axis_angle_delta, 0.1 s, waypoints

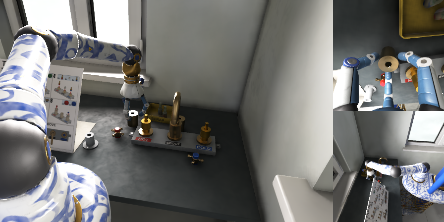R 609 126 54, -1 -1 -100, -42 -91 1, 49, tips 0 -32 147, 29 16 146, -28 16 147. Base. Camera -78 -299 564, 79 32 -52, 40 -91 6

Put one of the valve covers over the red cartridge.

position: 0.0 0.0 -1.1; rotation: 0.47 -0.71 -0.53 0.3; gripper: 4.0; thumb: 0.0 0.5 0.0; index: -0.4 -0.2 0.0; middle: 0.5 -0.3 0.0
base: 0.0 0.0 0.0
